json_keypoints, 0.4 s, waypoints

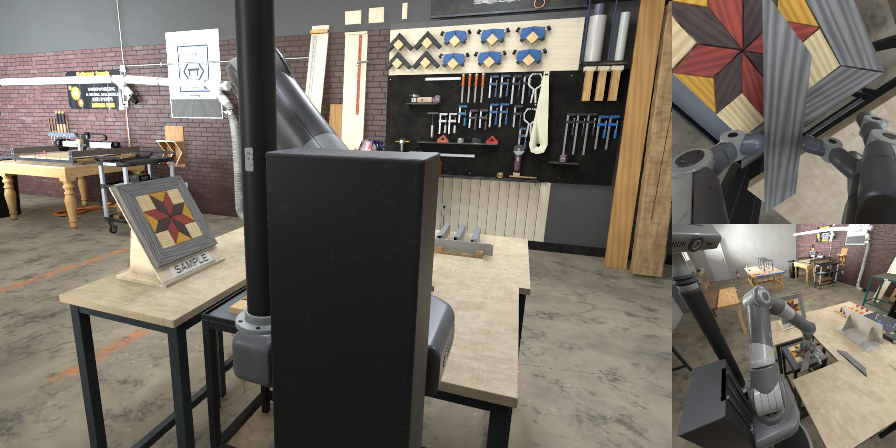R 423 314 68, 3 -3 -100, 77 -64 4, 41, tips 0 -34 158, 30 102 173, 0 30 160, -30 102 173. Base. Camera -599 -188 543, 90 38 -24, 39 -92 1
{"arm": {"points": [419.2, 316.9, 188.1, 399.3, 333.1, 67.1, 445.8, 294.3, 69.4], "thumb": [0.0, -34.3, 158.4], "index": [30.3, 101.6, 173.3], "middle": [0.0, 29.6, 160.3], "ring": [-30.3, 101.8, 173.2]}, "base": [0.0, 0.0, 0.000]}

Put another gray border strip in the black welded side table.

{"arm": {"points": [356.3, 386.8, 188.3, 338.0, 391.8, 67.6, 382.3, 379.7, 69.1], "thumb": [0.0, -31.0, 157.2], "index": [30.3, 102.6, 172.3], "middle": [0.0, 23.6, 158.0], "ring": [-30.3, 102.7, 172.2]}}
